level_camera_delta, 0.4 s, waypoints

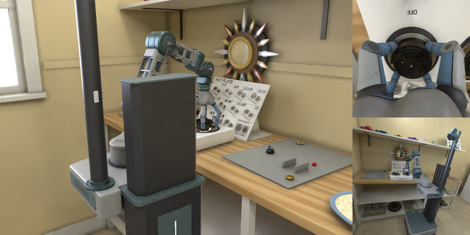R 129 412 1489, 0 100 0, 14 0 99, 96, tips 0 -58 157, 58 0 157, 0 57 157, -58 0 157. Base. Camera 505, 0 25 97, 100 2 0

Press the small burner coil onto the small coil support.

R499508499500501500485t500513499i482498497m501483498r518498498 B500500500
